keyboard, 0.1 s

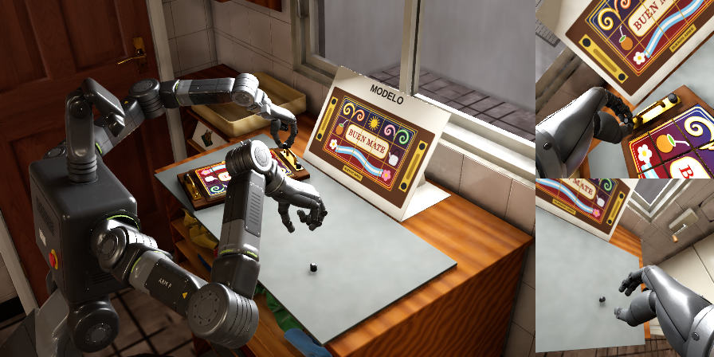R 21 777 1001, 0 100 0, 97 0 26, 29, tips 15 25 124, 24 69 125, 6 69 125, -10 40 66, -21 39 59. L -7 866 1521, 0 100 0, -92 0 -38, 8, tips 16 -34 124, 24 -57 126, 6 -58 125, -10 -42 56, -22 -42 51. Base. Camera 1811, -4 54 84, 100 7 0

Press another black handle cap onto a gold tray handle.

R> x1 L> x8
